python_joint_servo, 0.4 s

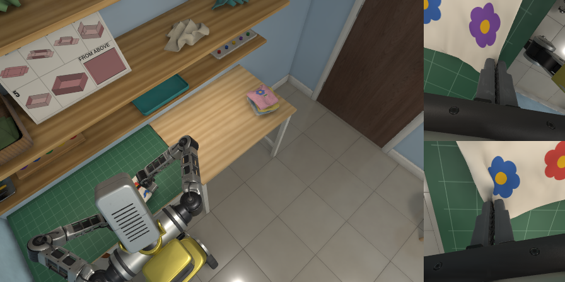R joints 87 40 -116 113 -106 64 -26, 380 -149 826, 5 1 -100, 97 22 5, 4. L joints 94 25 -125 120 -107 60 21, 323 91 827, 4 1 -100, -97 -22 -4, 2. Torso joints 425. Base. Camera -280 -73 2303, 38 -32 -86, -68 -73 -3
right.servo_j([1.519, 0.697, -2.019, 1.968, -1.859, 1.124, -0.446])
right.gripper.move(0.004)
left.servo_j([1.636, 0.444, -2.180, 2.088, -1.875, 1.056, 0.373])
left.gripper.move(0.002)
torso.move(0.425)
base.move(0.000, 0.000, 0.000)

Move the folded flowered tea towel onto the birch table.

right.servo_j([1.652, 0.752, -1.948, 2.068, -1.761, 1.226, -0.391])
right.gripper.move(0.006)
left.servo_j([1.823, 0.509, -2.125, 2.156, -1.707, 1.107, 0.236])
left.gripper.move(0.000)
torso.move(0.424)
